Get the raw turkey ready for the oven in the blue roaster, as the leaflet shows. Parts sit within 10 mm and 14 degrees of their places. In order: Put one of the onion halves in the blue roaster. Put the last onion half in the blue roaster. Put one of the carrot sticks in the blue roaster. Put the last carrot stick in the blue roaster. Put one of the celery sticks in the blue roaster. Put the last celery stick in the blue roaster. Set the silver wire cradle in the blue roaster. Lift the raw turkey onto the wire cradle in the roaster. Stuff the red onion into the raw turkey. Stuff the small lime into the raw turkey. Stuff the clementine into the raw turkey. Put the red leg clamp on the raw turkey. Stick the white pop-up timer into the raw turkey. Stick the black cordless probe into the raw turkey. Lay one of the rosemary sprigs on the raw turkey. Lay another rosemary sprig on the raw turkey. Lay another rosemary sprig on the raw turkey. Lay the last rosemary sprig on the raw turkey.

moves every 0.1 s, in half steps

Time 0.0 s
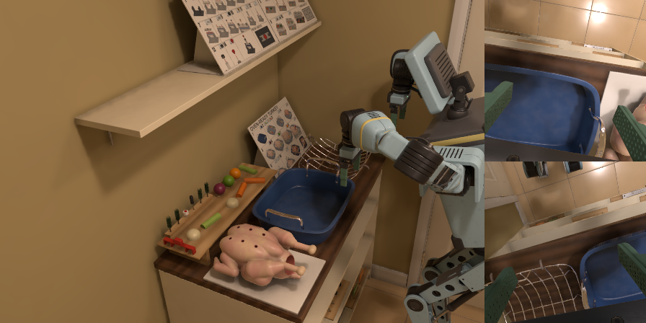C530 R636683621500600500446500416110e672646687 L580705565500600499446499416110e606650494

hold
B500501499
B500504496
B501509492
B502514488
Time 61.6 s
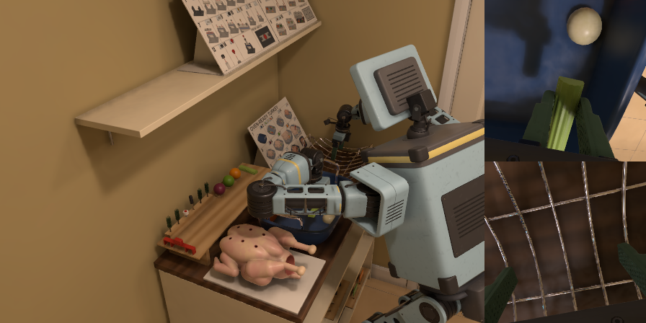C530 R595758705487599507547500588110e671686668 L556753586510599494587488452025e502697528

L534582501500498500500
L524574501
L513562500
L506556499
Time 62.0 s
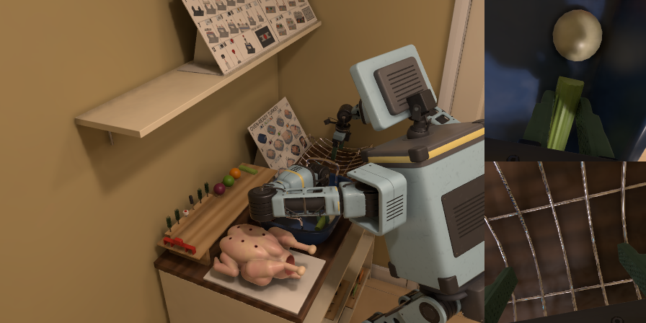C530 R595758705487599507547500588110e671686668 L562769586510599494587488452025e503706533

L503546500
L500534500
L500518500
L500506500500500500517
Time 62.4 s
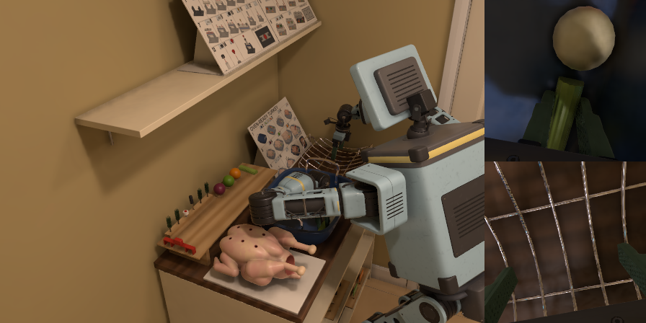C530 R595758705487599507547500588110e671686668 L562776586510599494587489452025e504709534

hold
hold
hold
hold
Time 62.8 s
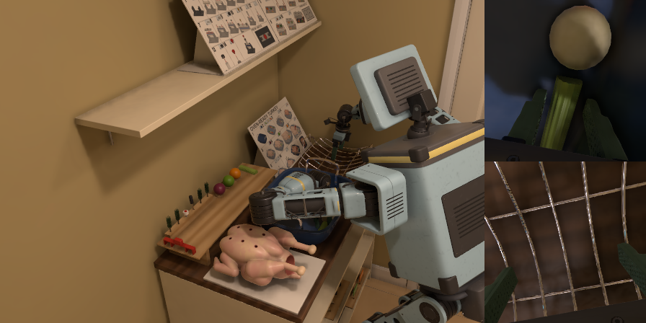C530 R595758705487599507547500588110e671686668 L562776586510599494587489452041e504709534

hold
L497494500
L497476500e497482498
L495452506501496498500e497468498
L491436515503492500500
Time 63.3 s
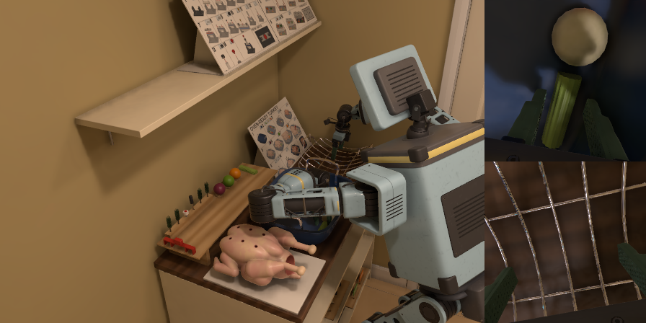C530 R595758705487599507547500588110e671686668 L561771586510599495588489453042e503706533

L472444536506484502500
L453460557509474505500
L443472570511468506500
L443478573511466506500
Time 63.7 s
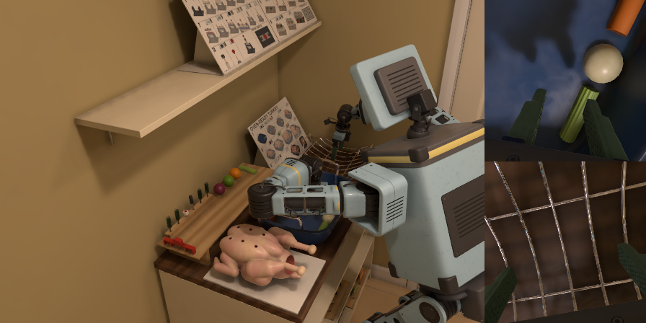C530 R595758705487599507547500588110e671686668 L553761597508600502595494469042e503702534

L443480573512466504500
L442482571514466505500e502488514
L440482570512466507500
L440482570512466507500
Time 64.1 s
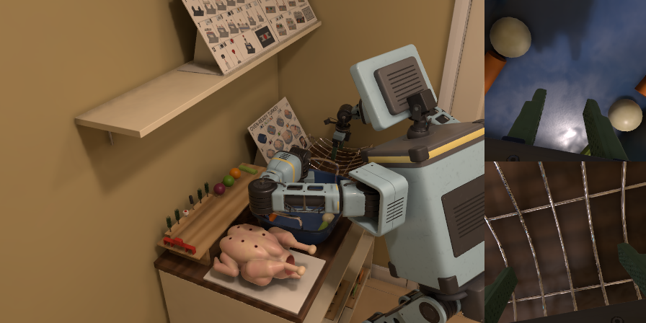C530 R595758705487599507547500588110e671686668 L540757612502599512600499493042e503700537

L442482571512468507500
L442480571512468507500
L443480570514466505500
L440480570514466505500e508490532
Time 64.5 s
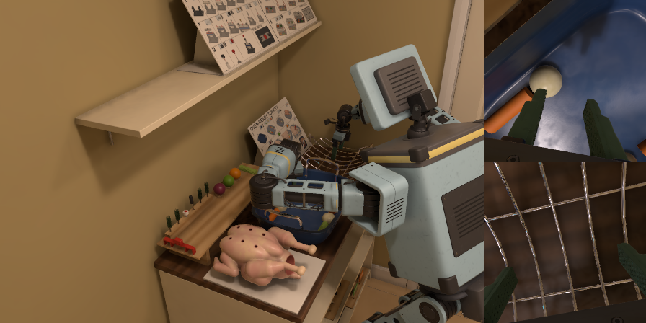C530 R595758705487599507547500588110e671686668 L528753628494598521598503518042e505699544

L440482570512466507500e510488536
L442480569512468507500
L442480569512468507500
L440480570512466507500
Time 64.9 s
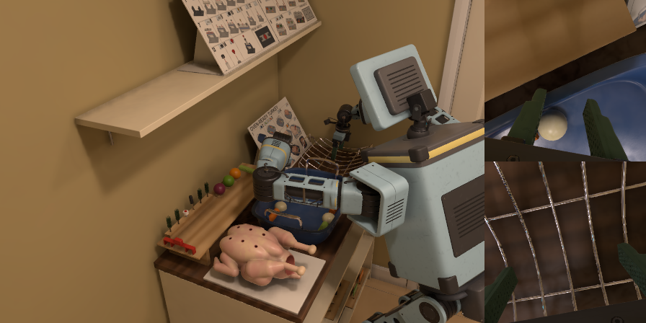C530 R595758705487599507547500588110e671686668 L515749643483595526591504542042e507697552

L442482569512466507500
L442480569514466505500
L442480569514466505500
L441480566512468507500
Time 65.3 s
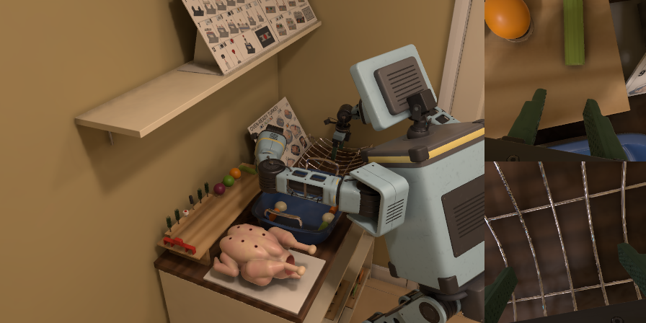C530 R595758705487599507547500588110e671686668 L502744657473592529577502564042e513697564

L448482561511470509500
L455484551511474506500
L468490538508482503500
L478492526505488504500
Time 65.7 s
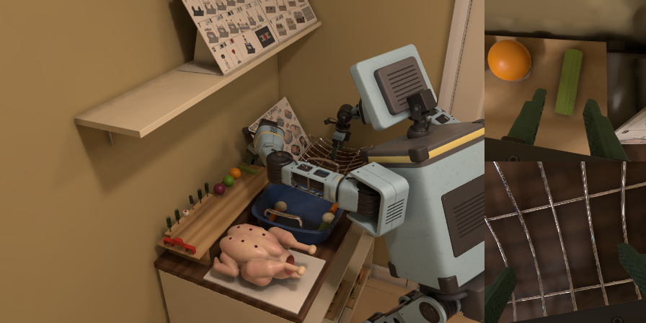C530 R595758705487599507547500588110e671686668 L493741668464589529563500578042e520696575

hold
L496498505
hold
hold
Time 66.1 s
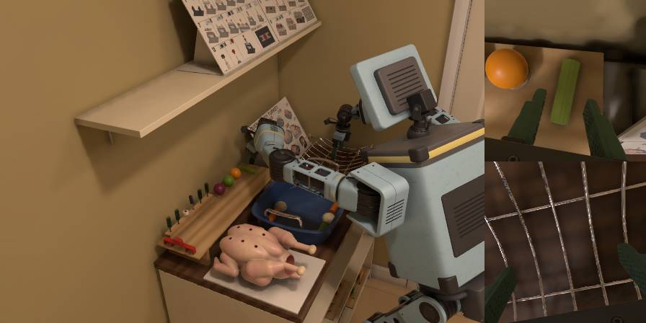C530 R595758705487599507547500588110e671686668 L491740670462588529561500579042e522696577

L498510503
L492520507
L489532511
L486542515
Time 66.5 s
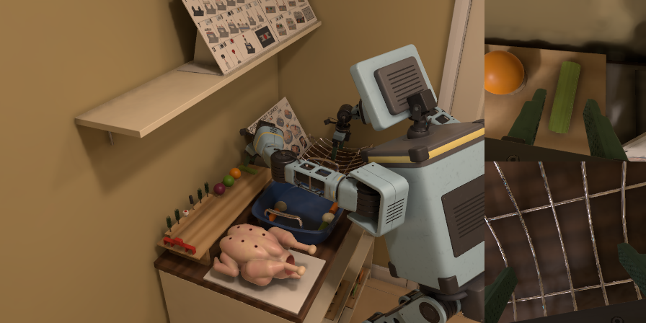C530 R595758705487599507547500588110e671686668 L490745672462588529561500579042e524698579

L490550513500502500500
L491548508
L496538505
L499526502
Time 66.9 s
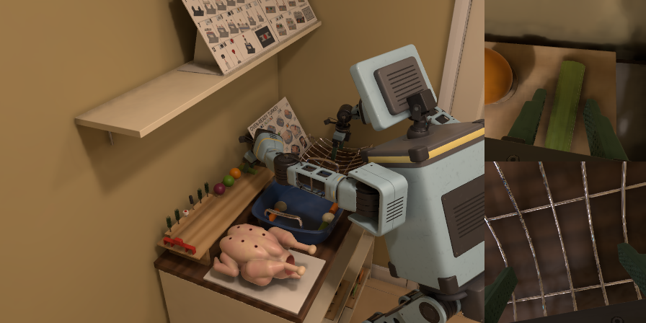C530 R595758705487599507547500588110e671686668 L488755673463588530562500578042e527702582

L500514500
hold
hold
L500506500500500500497
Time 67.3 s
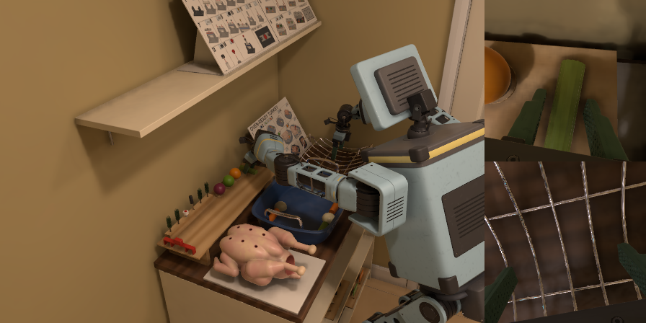C530 R595758705487599507547500588110e671686668 L488755673462588530562500578042e527703582

hold
L500506500500500500497
hold
L500506500500500497497
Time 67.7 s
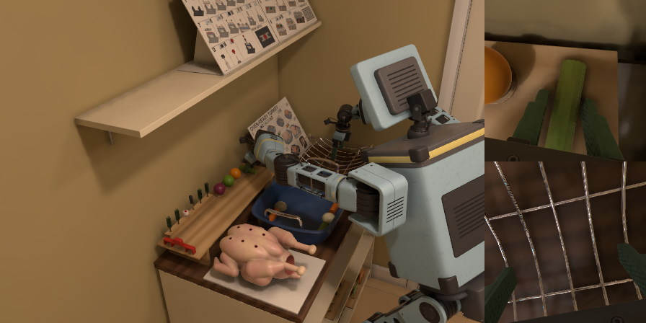C530 R595758705487599507547500588110e671686668 L488755673462587530562501578033e527703582

hold
L502506501501500498497
hold
L502506501500500500497
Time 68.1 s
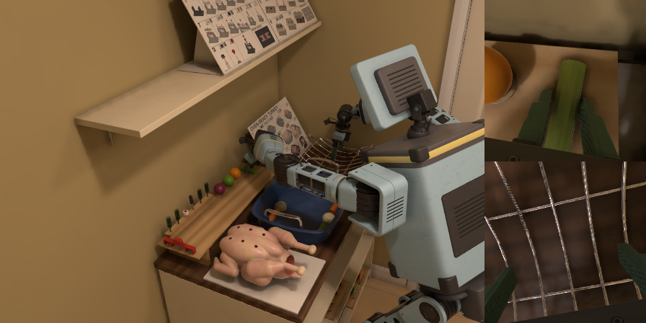C530 R595758705487599507547500588110e671686668 L488755673462588530562500579028e526703582

hold
L502506501498500499497
hold
L502504501
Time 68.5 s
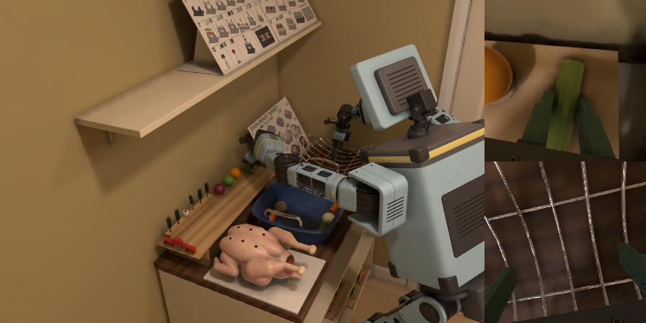C530 R595758705487599507547500588110e671686668 L488755673462588529562501579026e527703582

L502496501501500498497
L502484501
L500466500
L500456500
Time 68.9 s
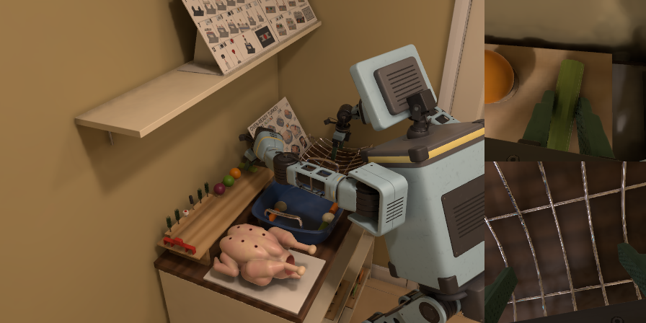C530 R595758705487599507547500588110e671686668 L488752673462588530562500579025e526701582

L498462499
L500474500
L500488500
hold
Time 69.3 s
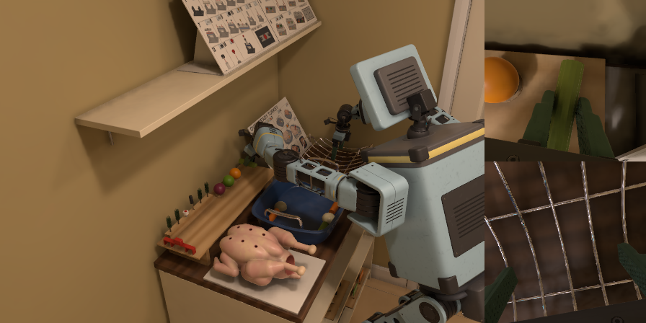C530 R595758705487599507547500588110e671686668 L488746673462588530562500579025e526699581

hold
L504490498500506500500
L511482493499512502500
L520474488500518503500
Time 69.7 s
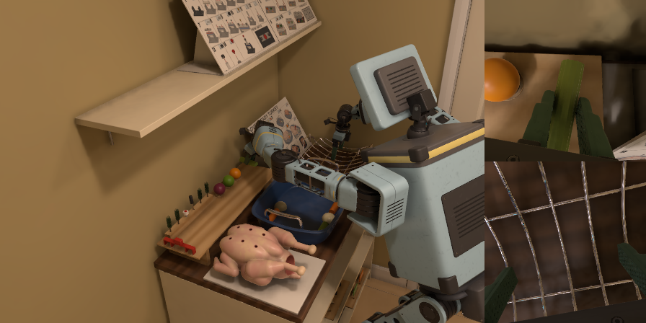C530 R595758705487599507547500588110e671686668 L490743672464588532566501575025e524698580

L528472484500526503500
L534470479500532503500
L538476477499536502500e466484453
L540486475499538502500
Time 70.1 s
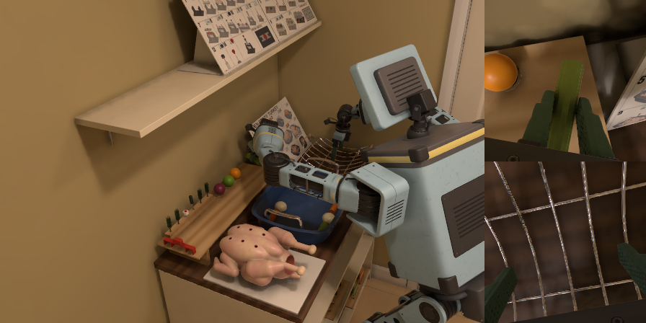C530 R595758705487599507547500588110e671686668 L497738668470587539582502557025e516695570

L541494476500538503500
L541498476499538504500
L541500476498538503500
L542500475499538502500
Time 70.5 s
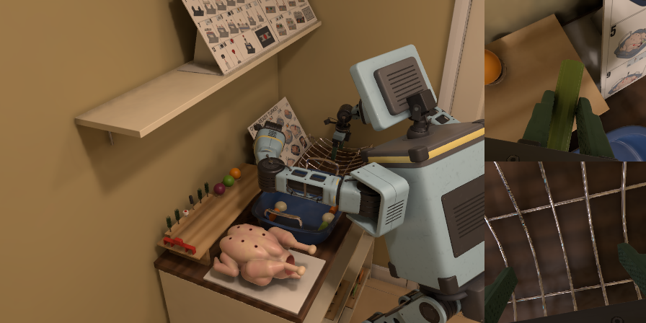C530 R595758705487599507547500588110e671686668 L506737662480587546595505531025e511695561

L541500474500536503500
L541500474500536503500
L540500475500538503500
L540500475498538503500
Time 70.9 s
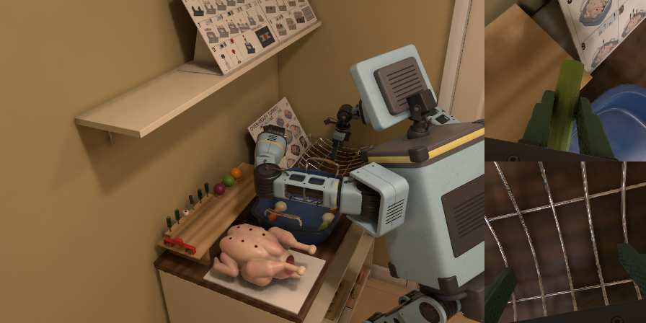C530 R595758705487599507547500588110e671686668 L515737657491586550600508504025e508696554

L541500474498538503500
L542504472500538503500
L542512472500538503500
L542534472499536504500
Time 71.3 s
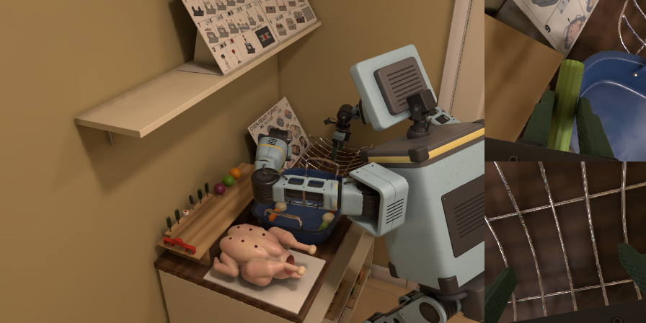C530 R595758705487599507547500588110e671686668 L524739651503587550596510476025e506698548

L542558472499536502500e495520481
L535582474499530502500
L529596479499522502500
L524596483499516502500
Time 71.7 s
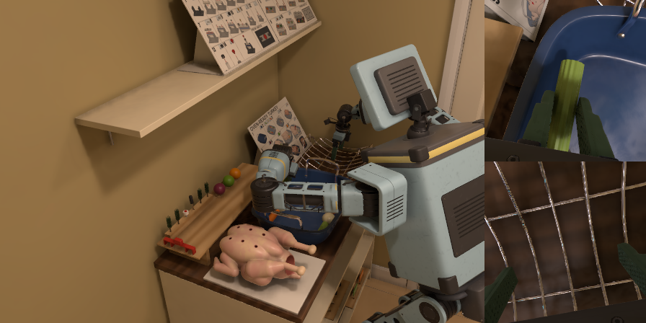C530 R595758705487599507547500588110e671686668 L531757646512587547589511457025e505704545

L517582488502512501500
L509568492
L504560495500504500500
L501548498
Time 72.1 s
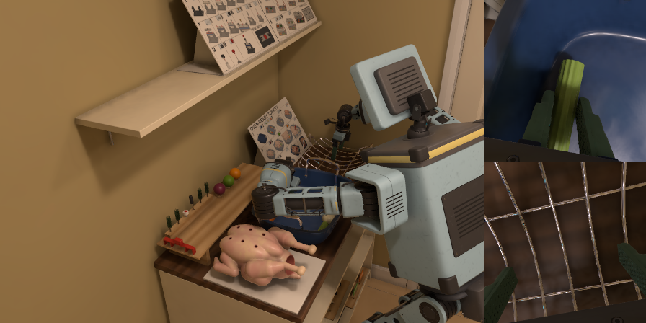C530 R595758705487599507547500588110e671686668 L533770644514587547587512453025e506711544

L500536500
L499520502
L500508500500498500517
L500502500
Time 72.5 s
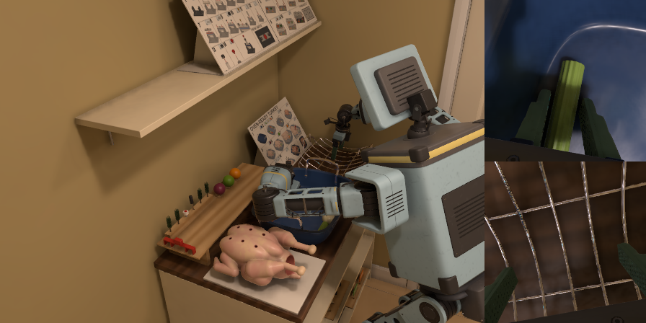C530 R595758705487599507547500588110e671686668 L533775645513587548587512453039e507714544

hold
hold
hold
hold
R498512499 L503490500e498488503
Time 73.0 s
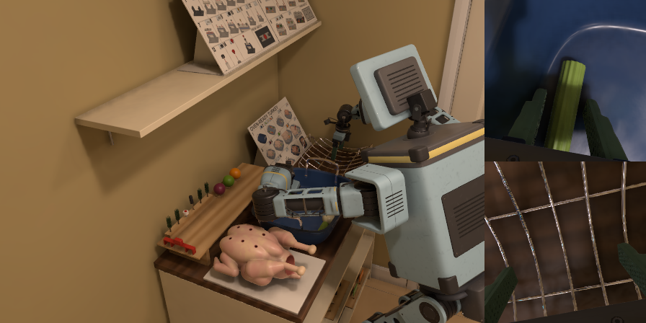C530 R595758705487599507547500588110e671686668 L533775644513587548588512453041e506713544

R495526496 L503474500
R494542495 L500446500
R494550495 L498424499500502500500
R496558495500498500500 L496408495
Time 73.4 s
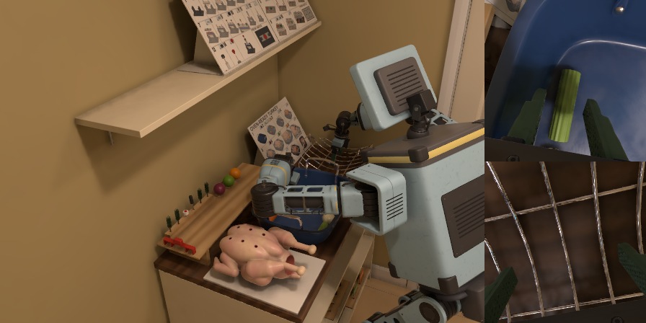C530 R594766704487599507547500588110e669690668 L533765644514587547587512453042e505708544

R500556497 L494404485497504500500
R500544500 L480418457494510505500
R499532502 L465440427491516508500
R498518499 L459458410491520508500e488470427
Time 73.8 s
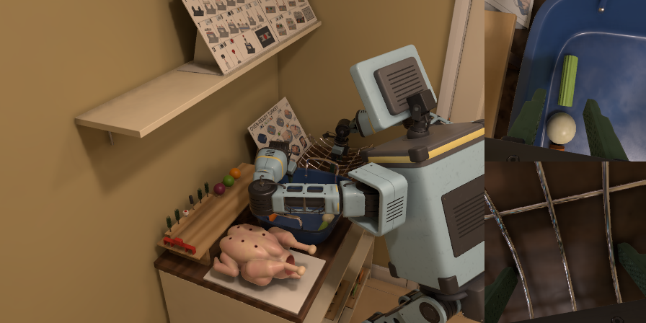C530 R594776704487599507546500589110e667696668 L528746633514590542582513445042e503701536

R500506497500500500460 L455464404489522507500
R500500500500500500460 L455468404488522509500
R500500500500500500460 L455470404488522509500
R500486503500500500490 L455468404488524509500
